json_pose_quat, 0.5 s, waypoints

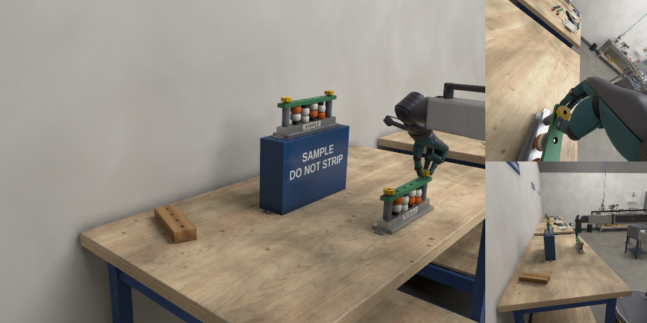R 707 -292 121, 1 0 -100, -4 -100 0, 21, tips 16 30 122, 24 64 122, 7 66 123, -8 28 64, -17 31 56. Base. Camera -78 921 526, 79 -55 -27, -58 -82 0
{"arm": {"position": [0.707, -0.292, 0.121], "rotation": [0.002, -1.000, 0.018, -0.005], "gripper": 0.021, "thumb": [0.016, 0.030, 0.122], "index": [0.024, 0.064, 0.122], "middle": [0.007, 0.066, 0.123], "ring": [-0.008, 0.028, 0.064], "little": [-0.017, 0.031, 0.056]}, "base": [0.000, 0.000, 0.000]}

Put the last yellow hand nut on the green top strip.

{"arm": {"position": [0.706, -0.294, 0.121], "rotation": [-0.001, -0.900, 0.436, -0.003], "gripper": 0.022, "thumb": [0.016, 0.029, 0.121], "index": [0.024, 0.065, 0.122], "middle": [0.007, 0.067, 0.122], "ring": [-0.009, 0.028, 0.064], "little": [-0.016, 0.031, 0.057]}}
